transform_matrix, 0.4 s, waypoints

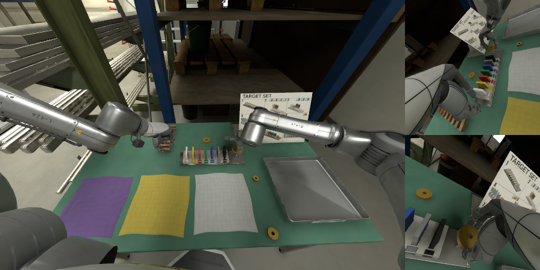R 627 -88 89, 3 2 -100, 100 -6 3, 50, tips 13 16 134, 26 81 136, 7 82 136, -11 46 61. L 471 227 201, 0 -1 -100, -83 56 0, 7, tips 16 -34 134, 17 -68 135, 7 -47 80, -11 -43 71. Base. Head 10 44. Camera 137 15 634, 70 13 -70, 18 -98 0
right matrix: 0.058 0.998 0.026 0.627 0.998 -0.059 0.017 -0.088 0.018 0.025 -1.000 0.089; gripper: 0.050; thumb: 0.013 0.016 0.134; index: 0.026 0.081 0.136; middle: 0.007 0.082 0.136; ring: -0.011 0.046 0.061
left matrix: -0.564 -0.826 -0.005 0.471 -0.826 0.564 -0.007 0.227 0.008 0.000 -1.000 0.201; gripper: 0.007; thumb: 0.016 -0.034 0.134; index: 0.017 -0.068 0.135; middle: 0.007 -0.047 0.080; ring: -0.011 -0.043 0.071
base: 0.000 0.000 0.000
head: 0.176 0.768

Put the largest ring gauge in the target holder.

right matrix: 0.050 0.998 0.035 0.627 0.999 -0.050 0.009 -0.087 0.011 0.034 -0.999 0.086; gripper: 0.035; thumb: 0.013 0.036 0.131; index: 0.025 0.071 0.134; middle: 0.007 0.074 0.134
left matrix: -0.564 -0.826 -0.005 0.471 -0.826 0.564 -0.006 0.226 0.007 0.001 -1.000 0.201; gripper: 0.006; middle: 0.007 -0.046 0.079
head: 0.176 0.771
